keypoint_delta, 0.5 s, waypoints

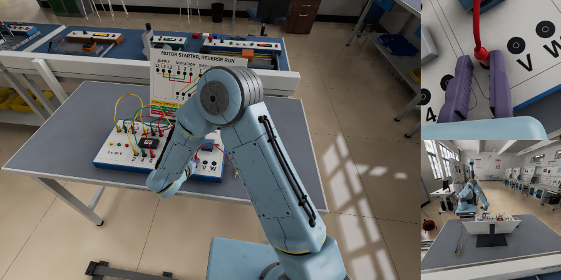R -54 615 418, 40 56 73, 88 -1 -47, 19. Base. Head 8 50. Camera 1479, 0 77 64, 100 0 0

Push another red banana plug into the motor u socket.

R495472482501502499501502499 B500500500
